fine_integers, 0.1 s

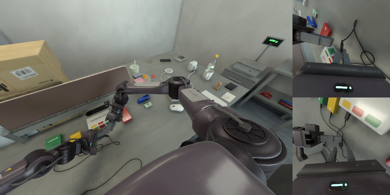R 461 5 90, -32 65 -69, 45 -54 -71, 28. L 464 52 66, 34 -62 -70, -46 54 -70, 8. Base. Camera 124 -43 665, 57 -37 -74, -54 -84 0
46142,510,8972,-22241,-7210,1413,2848,46412,5181,6639,-8742,26393,-11410,783,0,0,0

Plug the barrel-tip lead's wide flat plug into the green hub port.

45309,2077,7324,-22248,-7205,1398,2848,46456,5122,6626,-8673,26385,-11426,0,0,-6,0
